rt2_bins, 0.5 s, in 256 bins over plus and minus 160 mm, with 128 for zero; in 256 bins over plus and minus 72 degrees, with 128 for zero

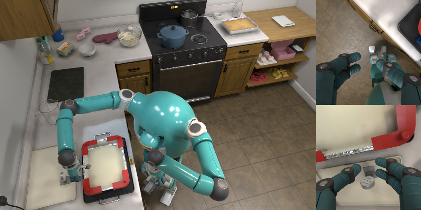R 506 -220 1050, -9 -15 -99, 83 54 -16, 24, tips 0 -21 145, 12 20 147, -12 20 146. L 338 149 1056, 2 0 -100, -11 -99 0, 26, tips 0 22 146, 12 -21 146, -12 -21 147. Base. Camera 744 404 2187, -57 -34 -75, -51 86 0

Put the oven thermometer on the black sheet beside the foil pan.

0 145 93 127 117 118 67 206 128 128 128 128 128 128 128 128 128 128 128 128 128 128 128 202 128 128 128 128 128 128 128 128 128 128 128 128
